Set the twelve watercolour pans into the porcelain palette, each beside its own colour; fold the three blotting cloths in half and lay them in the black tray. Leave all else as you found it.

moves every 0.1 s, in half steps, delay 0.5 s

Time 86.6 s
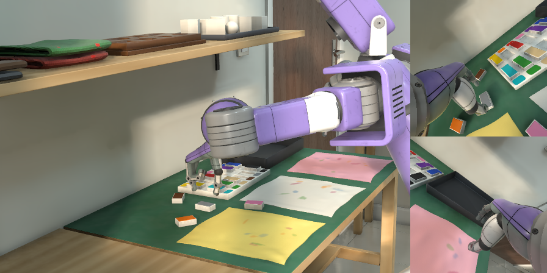C513 R586612738500600500415500552061t515509625i524585625m506585625r490540566e682562713 L496621623500600500581500442035t514487624i515419625m506456574r490459566e511563533

L501502502
hold
hold
hold
L500510500
L500518500
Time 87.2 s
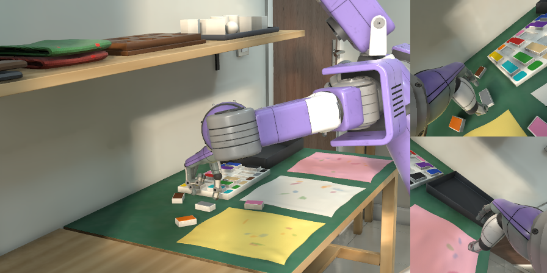C513 R586612738500600500415500552061t515509625i524585625m506585625r490540566e682562713 L496623622500600500581500442035t514487624i515419625m506456574r490459566e512564532

L502524499
L500524500
L500522500
L500516500
L500508500
hold
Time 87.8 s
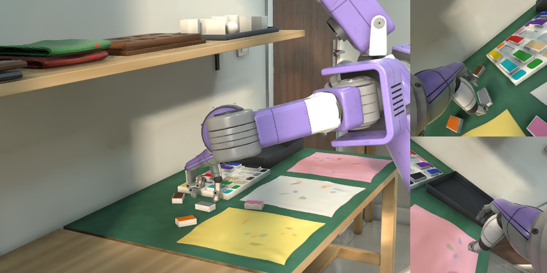C513 R586612738500600500415500552061t515509625i524585625m506585625r490540566e682562713 L496626622500600500581500442035t514487624i515419625m506456574r490459566e512565532

L500500500
Lt500497500i500503500
Lt500495500i500505500
Li500505500
Lt500496500i500505500
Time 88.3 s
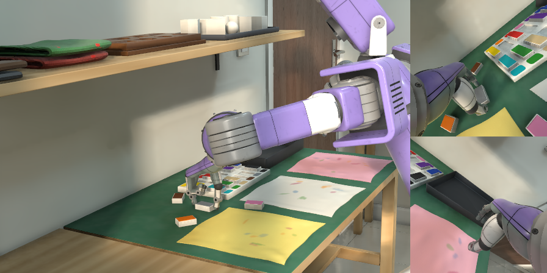C513 R586612738500600500415500552061t515509625i524585625m506585625r490540566e682562713 L496630622500600500581500442035t514487624i515419625m506456574r490459566e512567533

Lt500496500i500504500
Lt501497500
Lt501493499i501507499m500500498r500500498
Lt501489498i501511498m500500497r500500497
Lm500500497
Lt500488498i501512498m500500497r500500497
Lm500500497r500500497
Lm500500497
